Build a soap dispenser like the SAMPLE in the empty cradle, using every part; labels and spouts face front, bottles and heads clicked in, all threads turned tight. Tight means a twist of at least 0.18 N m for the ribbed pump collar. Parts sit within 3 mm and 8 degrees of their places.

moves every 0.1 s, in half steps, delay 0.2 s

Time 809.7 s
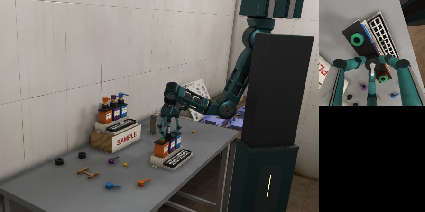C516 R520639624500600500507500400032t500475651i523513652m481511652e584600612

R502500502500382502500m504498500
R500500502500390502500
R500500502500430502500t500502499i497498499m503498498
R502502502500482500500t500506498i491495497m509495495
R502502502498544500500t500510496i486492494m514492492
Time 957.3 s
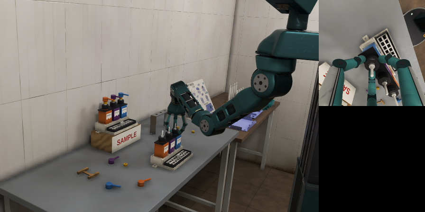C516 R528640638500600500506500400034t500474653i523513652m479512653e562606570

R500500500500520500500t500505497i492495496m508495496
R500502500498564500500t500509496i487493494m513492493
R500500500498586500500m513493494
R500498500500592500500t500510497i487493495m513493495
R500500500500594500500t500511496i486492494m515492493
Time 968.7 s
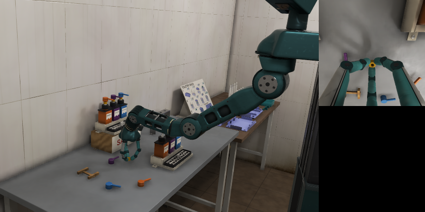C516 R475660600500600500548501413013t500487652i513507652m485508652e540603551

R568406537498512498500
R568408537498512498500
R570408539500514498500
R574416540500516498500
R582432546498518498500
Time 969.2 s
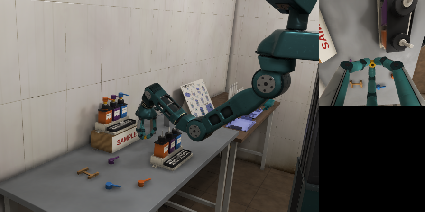C516 R493636609499600501539501408013t500487652i513507652m485508652e547607555

R588452550498518498500
R588468550498518498500
R578480544500518498500
R553496529500512498500
R527508513500506500500
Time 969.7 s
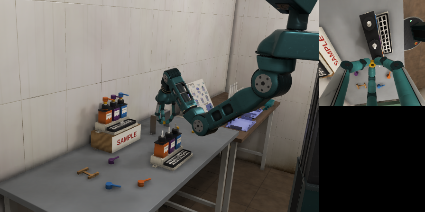C516 R515621621499600500523500403013t500487652i513507652m485508652e553605565

R508508504
hold
R498500500500500498500
hold
hold
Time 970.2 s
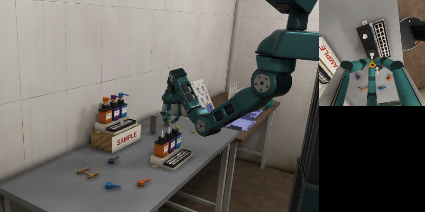C516 R520622624499600500519500402013t500487652i513507652m485508652e557606567

R500516502
R500530504
R500528502
R500518500
R500510500
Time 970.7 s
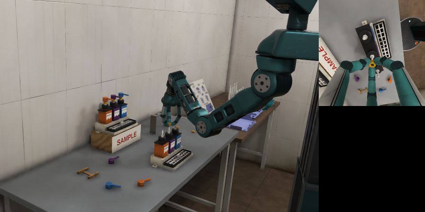C516 R520626625500600500519500402013t500487652i513507652m485508652e557607566

R500508500
hold
hold
hold
R500512500
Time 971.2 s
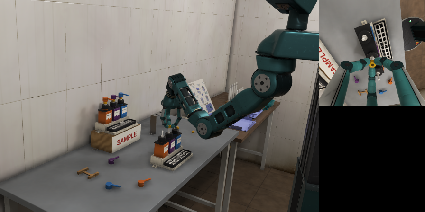C516 R520628625500600500519500402013t500487652i513507652m485509652e558608565

R500522500
R500524500
R500520500t500501500m503498499
R500512500i499500500m501499500
Rt500499500i501500500m499500500
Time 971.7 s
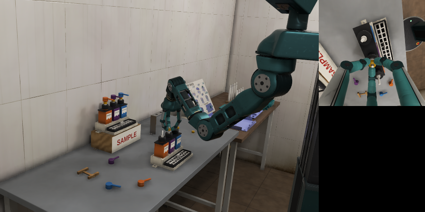C516 R520633625500600500519500402013t500487652i513507652m485509652e559609564

Ri501501500m499501500
R500500500t500498500i502501500m498501500
Rt500497500i502501500m498501500
Rt500494500i504502500m496502500
Rm498501500
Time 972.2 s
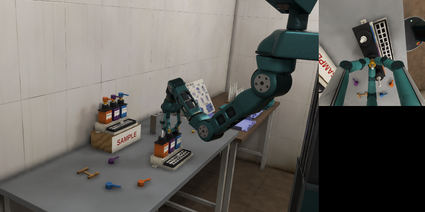C516 R520634625500600500519500402017t500485652i514508653m484510652e559610564

hold
hold
Rt500499500
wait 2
R496484498500498500500
R490464494500496500500
R465446482500488500500
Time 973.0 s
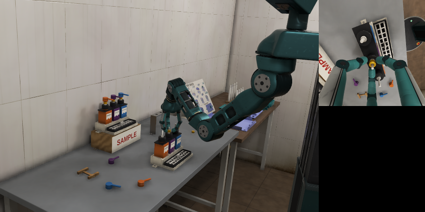C516 R520634625500600500519500402026t500479652i518510653m481511652e559610564

R438442467500480500500t500498500i502501500m499501500
R412462454500472500500
R401494445500466500500
R399534445500466500500
R402562449500468500500
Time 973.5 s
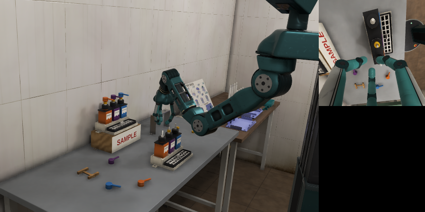C516 R508622619500600500533500405028t500477652i519511653m481511652e551604564

R406578451500470502500
R412578454500472502500
R432564463500480502500
R453542474500486502500
R477522489
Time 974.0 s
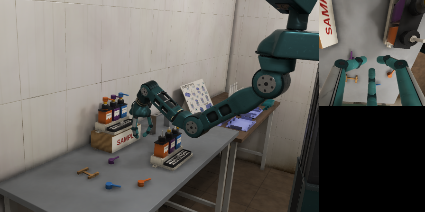C516 R482637605501600500559499419029t500477652i520511653m480511653e543603555

hold
hold
R502500500
hold
B501500495
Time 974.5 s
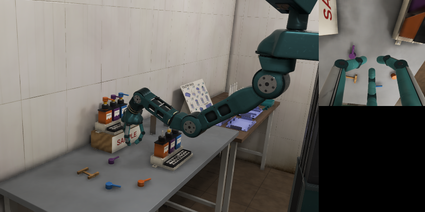C516 R476643601500600500564500423029t500477652i520511653m480511653e541602553

B504500488
B507500478
R500502504 B510500469
R500502504 B512500460
B515499452
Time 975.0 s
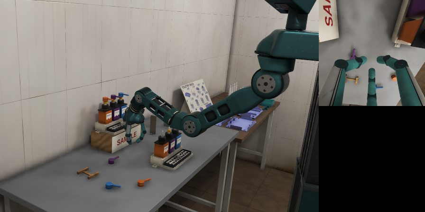C516 R478643606500600500561500421029t500477652i520511653m480511653e541602556

B517499445
R502500502 B519499439
B521499434
B523499429
R500500502 B524498424
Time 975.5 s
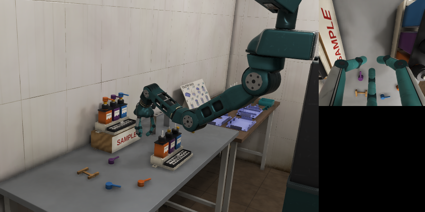C516 R490643633500600500545500411029t500477652i520511653m480511653e543602572

B525498420
B526498418
B526498418
B526498417
B526498418
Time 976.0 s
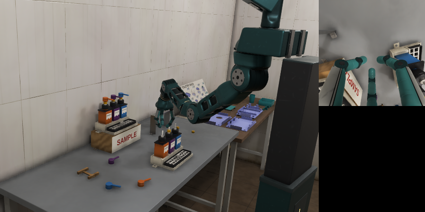C516 R518643670500600500518500402029t500477652i520511653m480511653e551602596

B526498419
B524498422
B523498426
B522498431
B520498437
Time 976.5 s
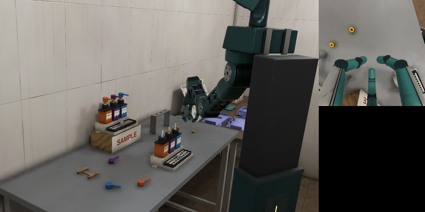C516 R557643698500600500488500401029t500477652i520511653m480511653e567602618

B518499444
B516499451
R498500498 B514499457
B511499464
B508499473
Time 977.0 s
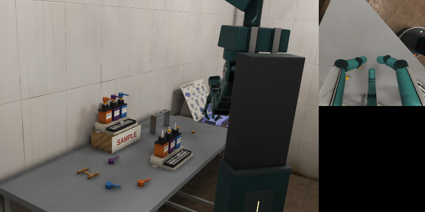C516 R591643711500600500466500406029t500477652i520511653m480511653e583602630

R498498500 B505499483
R496498498 B503499492
B504499504
B511500519
B521500538
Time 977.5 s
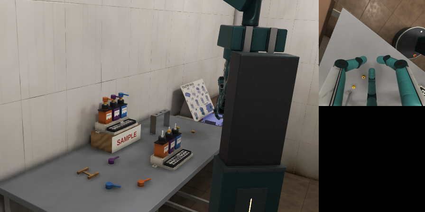C516 R605643713500600500458500409029t500477652i520511653m480511653e589602634

R496504508 B529501554
R494506510 B535502566
B537502571
R496500500 B536502569
B533502563
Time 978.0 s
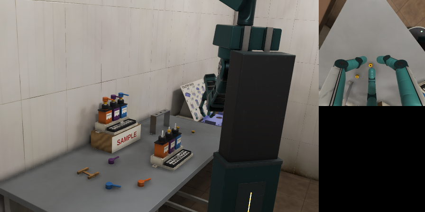C516 R579643726500600500471500404029t500477652i520511653m480511653e575602645

B526501551
B517501534
B508500516
R508496496
hold
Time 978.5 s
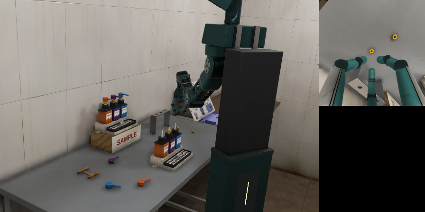C516 R539644737500600500490500400029t500477652i520511653m480511653e552602656

hold
hold
hold
hold
hold
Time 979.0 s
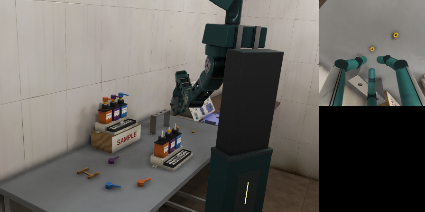C516 R540643736500600500491500400029t500477652i520511653m480511653e552602657

hold
R502486498
R502482498
R504504498
R506540496
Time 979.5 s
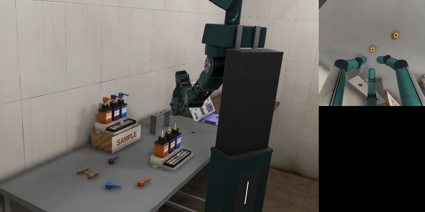C516 R540642736500600500490500400029t500477652i520511653m480511653e552602657

R504580496
R502600500
R500588500
R500556500
R498526500
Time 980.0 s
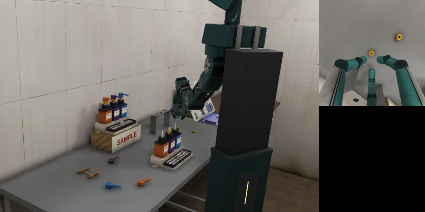C516 R541656736500600499490499400029t500477652i520511653m480511653e553605655

hold
hold
hold
R500512502
R500524502
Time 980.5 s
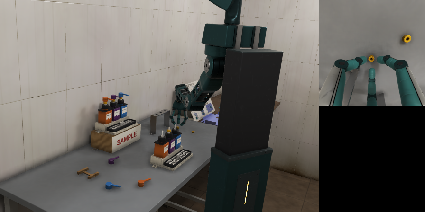C516 R541663736500600500490500400029t500477652i520511653m480511653e553606654

R500530502
R500526500
R500516500
hold
hold
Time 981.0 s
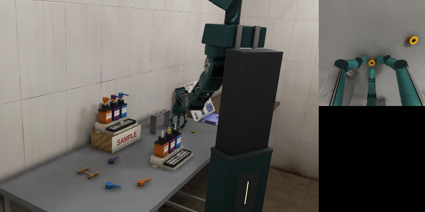C516 R540669736500600500491500400029t500477652i520511653m480511653e553605654

Rt500503500i497498500m503499500
Rt500505500i495497500m504497500
Rt500505500
Rt500505500i495497500m505497500
Rt500505500i495497500m505497500
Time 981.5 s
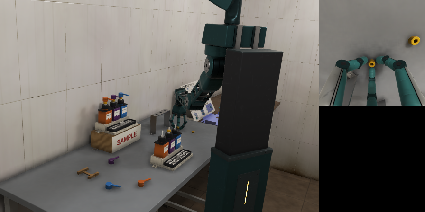C516 R540669736500600500490500400023t500480653i517510653m483510653e553605654

Rt500505500i495497500m505497500
Rt500503500i497498500m502499500
Rt500503498i495497497m505497497
hold
hold
hold
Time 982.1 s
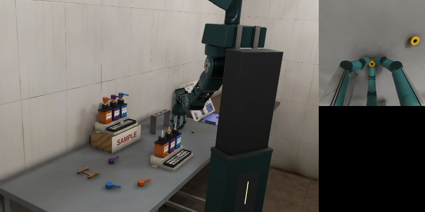C516 R541669736500600500490500400014t500485653i513507654m486508653e553605654

Rm504498498
hold
R500496500
R500486500
R500474500
R500466500
R500466500
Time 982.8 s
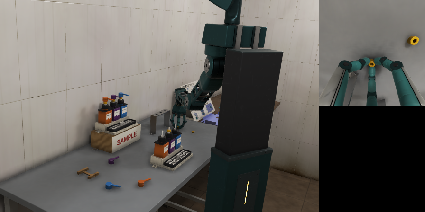C516 R540668736500600500491500400014t500484652i513507653m487508653e553605654

R500478500
R500492500
hold
hold
R500496500
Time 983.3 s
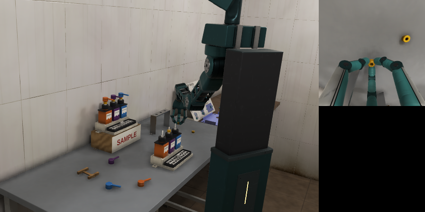C516 R541662736500600500490500400014t500484652i513507653m487508652e553606654

R500486500e500486500
R500472500e500470500
R500458500e500460500
R500448498e500458500
R500448500e500458500
R500456500e500460500
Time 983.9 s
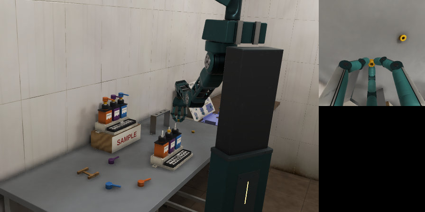C516 R541656736500600500490500400014t500484652i513507653m487508652e553600654

R500462500e500460500
R500462500e500460500
R500462500e500460500
R500460500e500460500
R500460500e500460500
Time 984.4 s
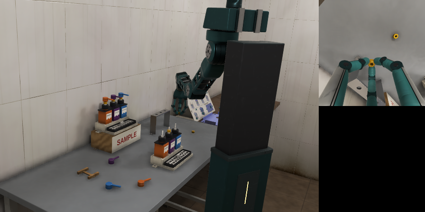C516 R541644736500600500491500400014t500484652i513507653m487508652e553589654

R500462500e500460500
R500464500e500460498
R500472500e500460498
R500486500e500476498
Ri497497498m503497498
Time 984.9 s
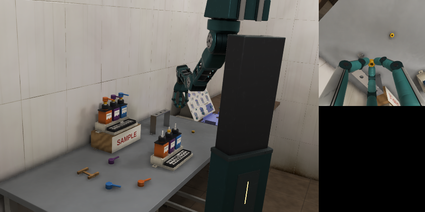C516 R541634736500600500490500400014t500484652i513507653m487508652e553579654

hold
hold
Ri497497498m503497498
R500498498i497497498m503497498
R497496484500502500500i497497498m503497498
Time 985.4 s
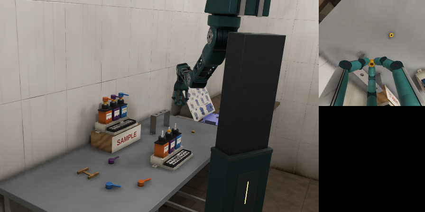C516 R541632736500600500490500400014t500484652i513507652m487508652e553576654

R496494462500504500500i497497499m503497499
R491492429500506500500i497497499m502497499
R489486399500508500500i497497499m503497499
R486484381500510500500t500504498i497496498m503497498
R484482373498510500500i497496498m503497499
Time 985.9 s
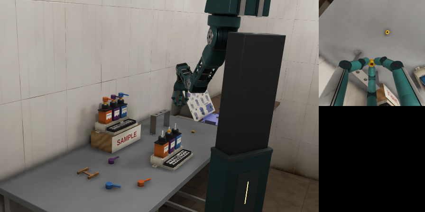C516 R540631728500600500488500401014t500484652i513507653m487508652e553583647

R484484373498508500500i497496498m503497499
R486484375498508500500t500503499i497496498m503497499
R486484375496506500500i497496498m503497498
R484484375496504500500i497496498m503497498
R484484375i497496498m503497498
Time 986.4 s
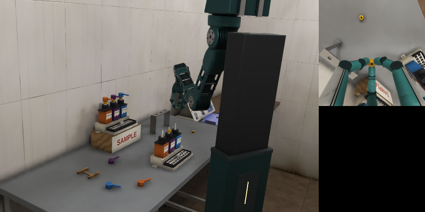C516 R536626696500600502480502402014t500485652i513507653m487508653e554597622

R484482375i497496498m502497498
R484482373498498500500i497496498m502497498
R486484375498494500500i497496498m502497498
R488490383496490500500i497496498m502497498
R487498395496488498500i497496498m502497499
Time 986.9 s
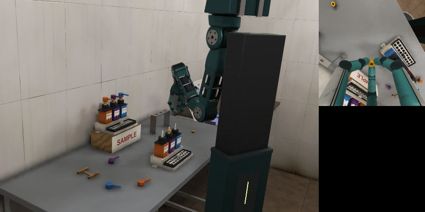C516 R531621662500600502479501402014t500484652i513507653m487508652e559603601

R490506425498490498500i497496498m502497499
R494514458498492500500i497496498m502497499
R497512484i497497498m503497499
R498506496i497497498m503497498
Ri497497498m502497498
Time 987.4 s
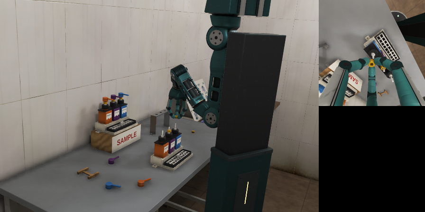C516 R529621639500600501487501401014t500484652i513507653m487508652e569604590

Ri497496498m502497498
Ri497496498m502497499
R500514500t500504498i497496498m502497499
R500530500i497496498m502497499
R500530498i497496498m502497499
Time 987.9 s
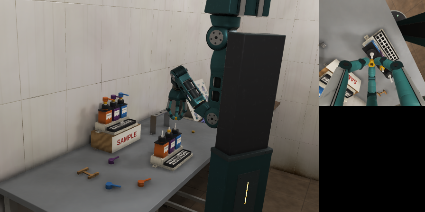C516 R529622638500600500488500401014t500484652i513507652m487508652e569604590

R500518498t500503499i497496498m502497499
R500510500i497496498m503497499
R500510500i497496499m503497499
Rt500504498i497496498m502497498
Ri497496498m502497498
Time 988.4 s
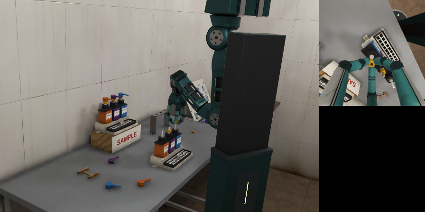C516 R529628638500600500488500401014t500484652i513507652m487508652e573603587

Ri497496498m502497499
Rt500503499i497496498m502497499
R500500500i497496498m502497499
R500508500i497496498m503497499
R500520500t500504498i498496498m503497498
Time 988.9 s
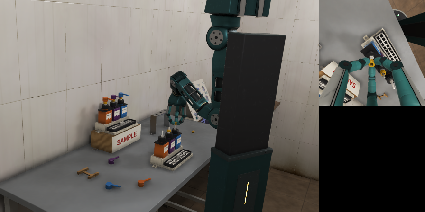C516 R529629638500600500488500401014t500485652i513507653m486508652e573603587

R500524500i498496498m502497498
R500522500t500503499i498497499m502497499
R500514500t500501500i499499500m501499500
Rt500499500i500500501m500500501
Rt500499500i501500500m499501500
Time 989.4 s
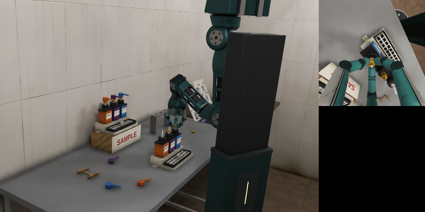C516 R529633638500600500488500401014t500485652i513507652m487508652e575603586

R500500500t500498500i501501500m498501500
Rt500497500i502501499m498501499
Rt500496500i504502500m496502500
Ri504502500
hold
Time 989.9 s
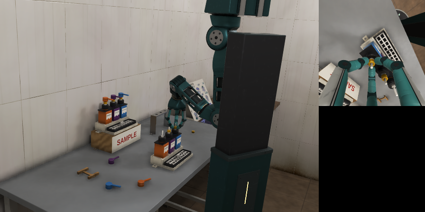C516 R529634638500600500488500401018t500482653i514508653m485509653e575603585

hold
hold
hold
R500486502
R502476508500502500500
R504476532500508500500
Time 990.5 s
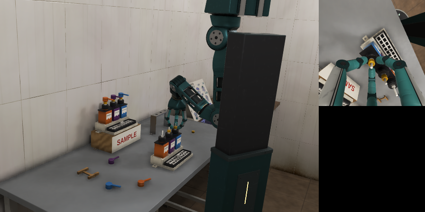C516 R529634638500600500488500401025t500479653i518510653m482511653e575603585

R509488559500514500500
R514510589500518500500
R517530609500520500500t500498500i502501500m498501500
R518536615500518500500
R518538617502516500500
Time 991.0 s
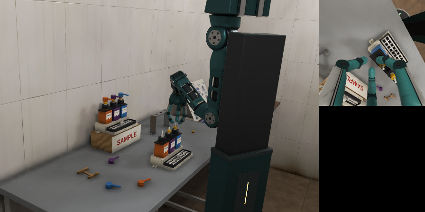C516 R531631650500600500479500402025t500479653i518510653m482511653e567604591

R518540617502512498500
R518540617502510498500
R518538615502506500500
R522538615502506500500
R535540608504506500500
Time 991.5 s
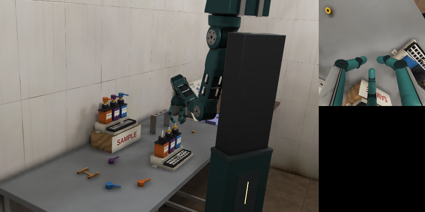C516 R536641681500600499466499406029t500477653i520511653m480512653e558602608

R549542599504510500500
R568542585502512500500
R580542576502514500500
R583544566504512500500
R573546558504510498500
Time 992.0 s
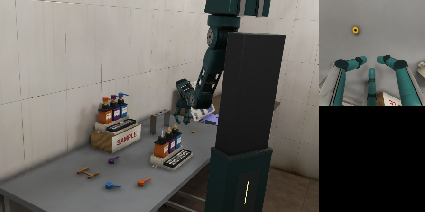C516 R547652709500600499458499409030t500477653i520511653m480512653e557595629

R548540538502508498500
R523530519
R506518506
hold
hold
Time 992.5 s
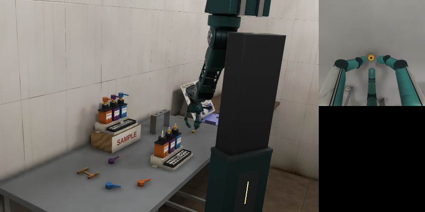C516 R563662721500600499451499413030t500477653i520511653m480512653e561587643

hold
R500512500
R500526500
R500530500
R498526502
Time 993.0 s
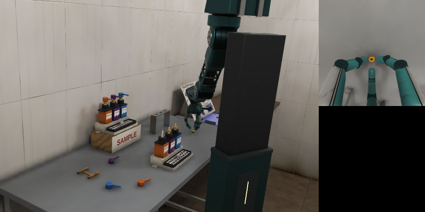C516 R563664721500600500451500413030t500477653i520511653m480512653e561587643

R498516500
hold
hold
Rt500503500i496498500m503498500
Rt500505500i495497500m505497500
Rt500505500i495497500
